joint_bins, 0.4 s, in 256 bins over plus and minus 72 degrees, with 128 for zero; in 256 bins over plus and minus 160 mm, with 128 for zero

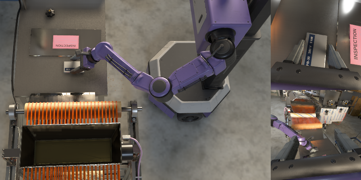R joints 140 67 53 105 8 -44 104, 541 -154 1040, 36 91 -18, 90 -29 33, 94. L joints 67 29 93 78 13 62 51, 691 131 607, 70 0 -72, -1 -100 0, 60. Torso joints 529. Camera 586 917 2195, -11 -38 -92, -99 6 9

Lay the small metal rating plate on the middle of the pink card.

128 128 128 128 128 128 128 255 133 110 130 114 129 136 123 154 128
